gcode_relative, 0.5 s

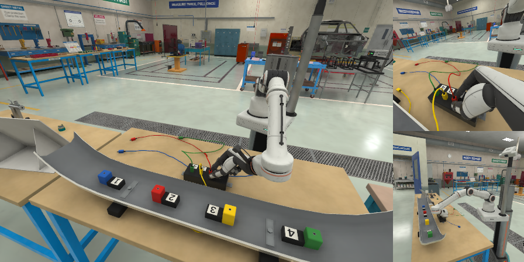R 701 64 60, 34 -57 -74, -86 -51 0, 0, tips 22 53 176, 24 82 179, 10 64 89, -14 61 79, -31 59 72. Base. Camera 1200 372 580, -68 -55 -48, -63 77 2

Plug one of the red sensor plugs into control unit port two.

G91 G1 X-0.7 Y-0.5 Z-0.5
M100 (thumb) -1.8 -20.2 6.9
M100 (index) -3.2 23.0 7.9
